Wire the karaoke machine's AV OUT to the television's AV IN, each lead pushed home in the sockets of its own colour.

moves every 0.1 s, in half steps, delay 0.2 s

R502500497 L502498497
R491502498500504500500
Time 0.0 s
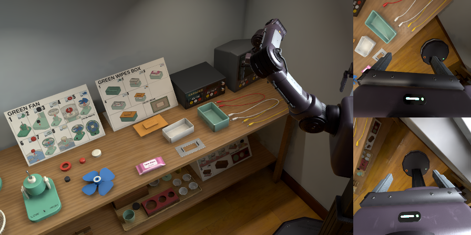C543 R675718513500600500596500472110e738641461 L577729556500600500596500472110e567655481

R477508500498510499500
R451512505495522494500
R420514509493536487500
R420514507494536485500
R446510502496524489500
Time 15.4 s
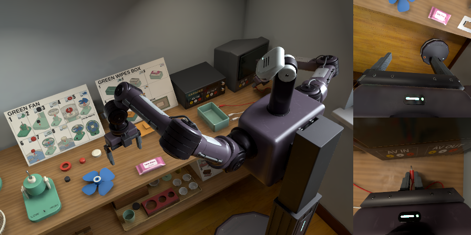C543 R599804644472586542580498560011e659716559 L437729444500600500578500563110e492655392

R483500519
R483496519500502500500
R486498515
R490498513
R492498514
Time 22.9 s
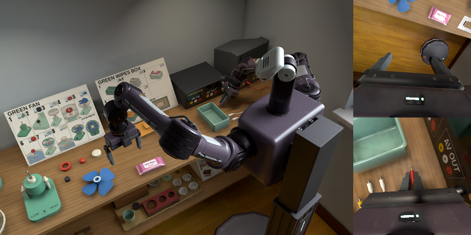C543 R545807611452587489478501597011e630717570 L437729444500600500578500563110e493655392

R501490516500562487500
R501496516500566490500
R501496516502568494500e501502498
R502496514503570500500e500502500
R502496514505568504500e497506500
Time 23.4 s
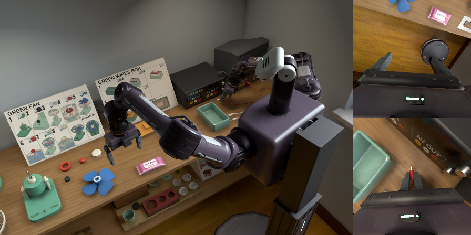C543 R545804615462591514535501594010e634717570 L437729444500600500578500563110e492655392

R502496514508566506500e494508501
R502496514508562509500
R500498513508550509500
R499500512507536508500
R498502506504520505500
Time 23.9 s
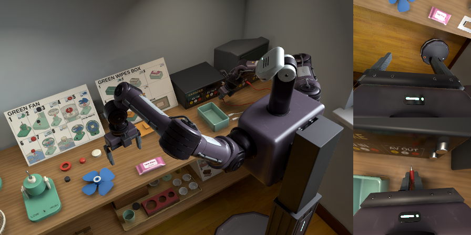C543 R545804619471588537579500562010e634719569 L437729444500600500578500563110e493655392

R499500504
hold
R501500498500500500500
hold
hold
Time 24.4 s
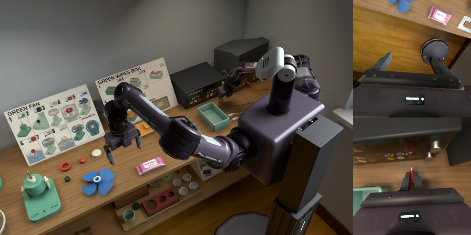C543 R545804620474586543586501551010e632720570 L437729444500600500578500563110e493655392

hold
hold
R503498500
hold
R503498500
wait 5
R499500504494500498500
R496500509488502493500
R492500514483502489500
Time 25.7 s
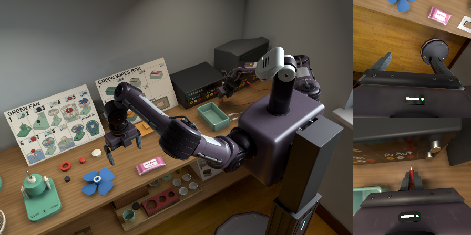C543 R545804620474586543586501551010e632720570 L437729444500600500578500563110e493655392

R489500517481500488500
R492500517488500493500
R493498515494500498500
R495496514
R493496512
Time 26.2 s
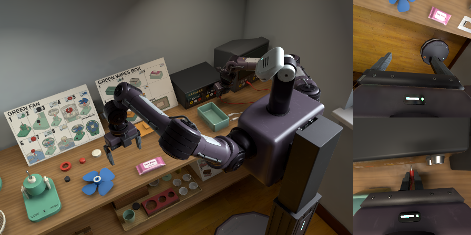C543 R542805625481593531587501550010e619720571 L437729444500600500578500563110e493655392

R493496515
R492496517
R491496518506502502500
hold
R492496517506502505500
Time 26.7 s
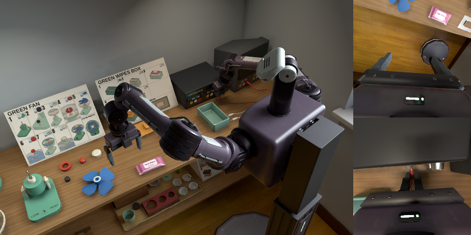C543 R542805626482594528586501551010e616720571 L437729443500600500578500563110e492655392

hold
hold
R496496512
R498496506
R504496495
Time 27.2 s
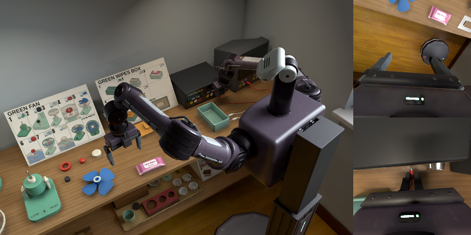C543 R542805626483594528586501550010e616720571 L437729443500600500578500563110e492655392

R509496484
R518500473
R520498470
R518498473e518496499
R513500480e510492500
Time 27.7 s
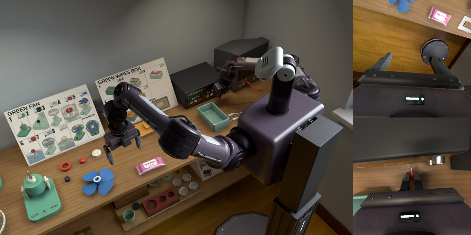C543 R543805623481593531587501550010e623720571 L437729444500600500578500563110e493655392

R507500488e506500499
R505500494e500502500
hold
hold
hold
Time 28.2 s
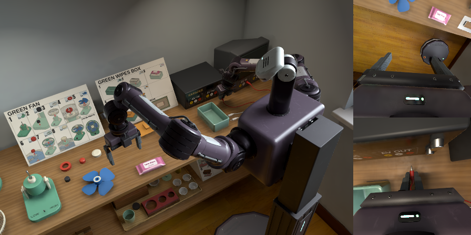C543 R546805619481593531587501550010e626719571 L437729444500600500578500563110e493656392

hold
hold
hold
R498498503498500499500
R494496511494500498500
R489494517492498497500
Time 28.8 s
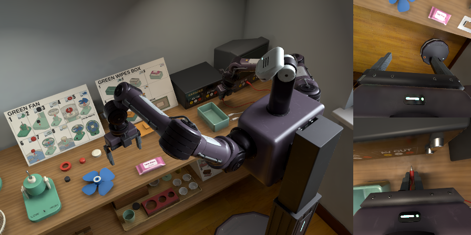C543 R546805619482593530587501550010e625719571 L437729444500600500578500563110e493655392

R489494522494498495500
R487496520495500496500
R489496517
R493496515
R493498515
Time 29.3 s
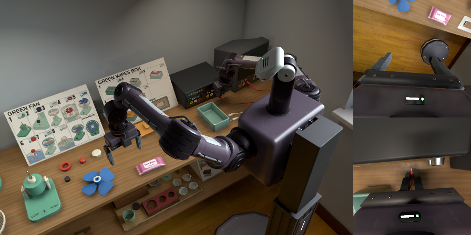C543 R542804625484595525586501550010e616719571 L437729444500600500578500563110e493656392

R493498515
R492496517
R490496520503500502500
R489496522
R487496523
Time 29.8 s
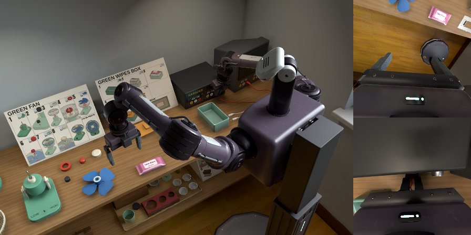C543 R541804628485596524586501551010e611719571 L437729443500600500578500563110e493655392

R489496522
R491494518
hold
hold
R498496506
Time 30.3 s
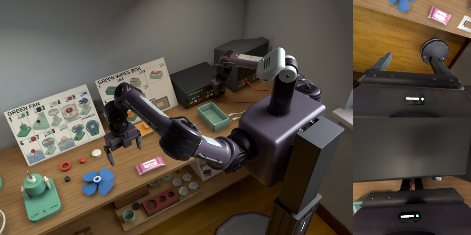C543 R540804629486596523586501551010e607719570 L437729443500600500578500563110e492655392

R504498498505502504500
R504498495
R504498495
hold
hold
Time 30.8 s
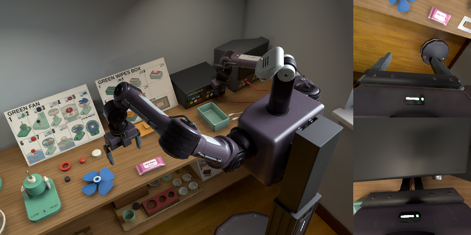C543 R540804629484596525587501550010e611719571 L437729444500600500578500563110e493655392

R504498495498500499510
R504498495498500499509
hold
hold
R504496498
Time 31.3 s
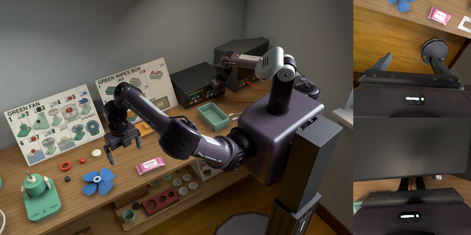C543 R540804629485596525587501550019e611719571 L437729444500600500578500563110e493656392

R504482495
R507466490500498500507
R513456480500486503500
R517458471499470504500e545474504
R523476460498450503500e553482500
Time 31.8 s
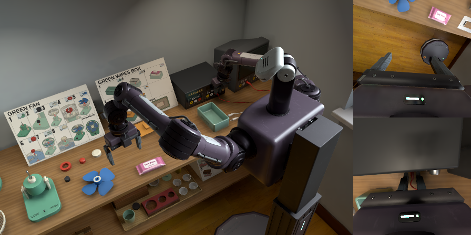C543 R541798626483596524584501554020e616717571 L437729444500600500578500563110e493656392

R526496452496434505500e555494497
R527508448498426506500
R525508444500426510500
R530508437500426510500
R531502436502426511500
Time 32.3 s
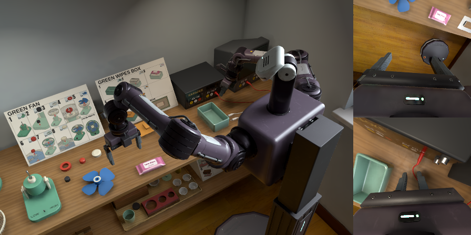C543 R548797613468594508539505592026e632714570 L437729444500600500578500563110e492655392

R531498433502426514500
R531496433502428517500
R530500437504434518500
R528506443502442517500
R522512461500460513500
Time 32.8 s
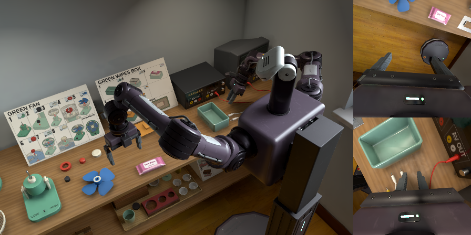C543 R555797598458590487478504597026e643714567 L437729444500600500578500563110e492655392

R512514481501480508500
R503512492500492503500
R501506496e492494504
R501502498500500500500
hold
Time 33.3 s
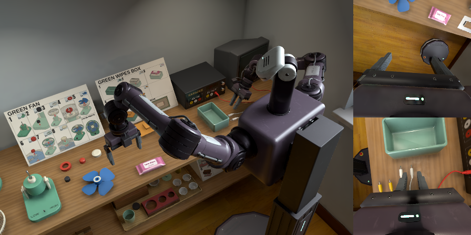C543 R559800590456587476453500588026e648715565 L437729444500600500578500563110e492655392

hold
hold
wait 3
R496510495
R493522492
R492532491
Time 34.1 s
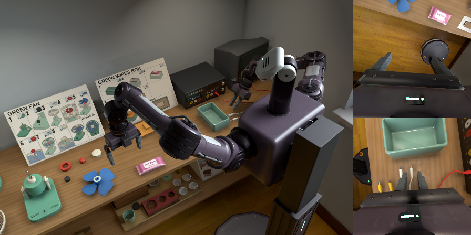C543 R559800591456587477453500588026e648714565 L437729444500600500578500563110e493655392

R490538490
R493538492499500502500
R498532496
R501524498
R501516498
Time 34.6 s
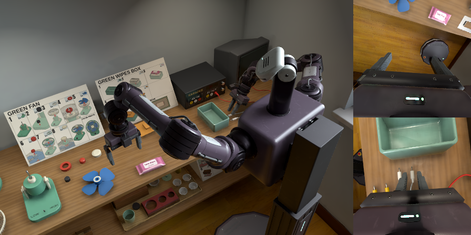C543 R556809589456586476453500588026e645718566 L437729444500600500578500563110e493655392

hold
hold
R501498498502500501474
hold
R501498498500500500500
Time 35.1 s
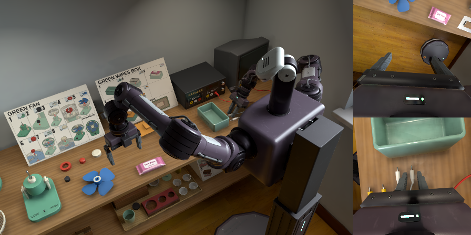C543 R556813589455586476453500588026e644719566 L437729444500600500578500563110e493655392

hold
hold
hold
hold
hold
